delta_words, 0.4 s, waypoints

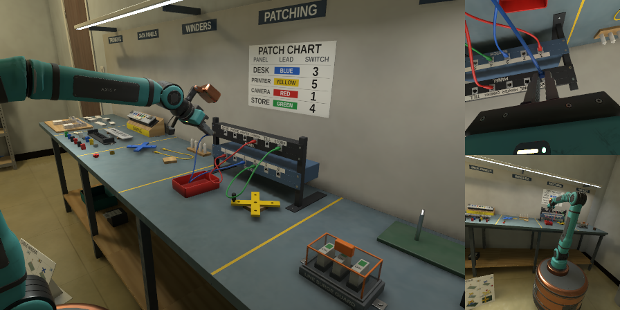R -93 253 1056, 52 66 53, -71 0 70, 12. Base. Camera 1284, 0 31 95, 100 0 0

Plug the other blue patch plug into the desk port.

R right 26 down 12 away 28 ccw 1 close 11 B500500500
